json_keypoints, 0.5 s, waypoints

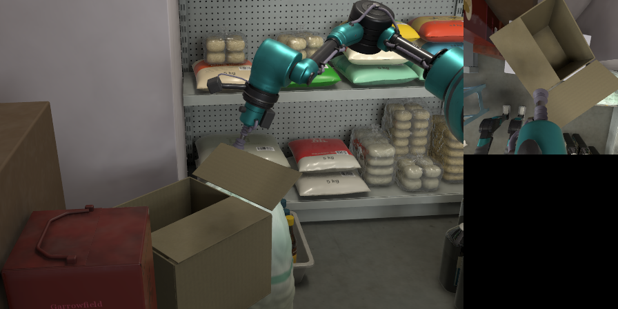R 563 -231 897, 37 -3 -93, 32 -94 16, 40. Camera 645 762 1304, -6 -92 -39, -100 8 -1
{"arm": {"points": [518.7, -227.7, 1008.5, 553.3, -203.2, 892.3, 572.4, -259.3, 901.6]}}

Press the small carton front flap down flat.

{"done": true}
